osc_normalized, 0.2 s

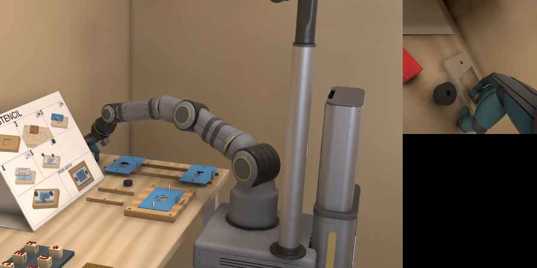R 674 -260 849, 1 -24 -97, 100 6 0, 12, tips 14 22 91, 14 57 91, 5 36 62. Base. Camera -216 1600 1549, 25 -93 -28, -96 -27 4

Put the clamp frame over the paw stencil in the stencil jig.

[0.000, 0.000, 0.000, 0.000, 0.000, 0.000, 0.86, 0.000, 0.032, -0.001, -0.002, -0.028, 0.005, 0.000, 0.000, 0.000, 0.000, 0.000, 0.000]
